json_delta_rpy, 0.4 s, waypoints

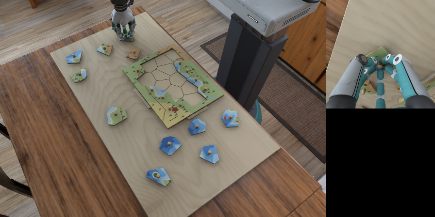R 516 -298 38, 0 0 -100, 34 94 0, 24, tips 0 -20 147, 19 -6 146, 12 16 146, -12 16 147, -19 -6 147. Base. Camera 893 624 907, -28 -45 -85, -83 55 -1

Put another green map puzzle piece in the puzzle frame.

{"arm": {"position": {"x": 0.1, "y": 0.2, "z": -1.0}, "grip": 0.05, "thumb": {"thumb_x": 0.0, "thumb_y": 9.7, "thumb_z": -0.4}, "index": {"index_x": -6.5, "index_y": 2.0, "index_z": 0.2}, "middle": {"middle_x": -4.4, "middle_y": -5.7, "middle_z": 0.2}, "ring": {"ring_x": 5.8, "ring_y": -7.7, "ring_z": -0.7}, "little": {"little_x": 7.7, "little_y": 3.0, "little_z": -0.3}}}
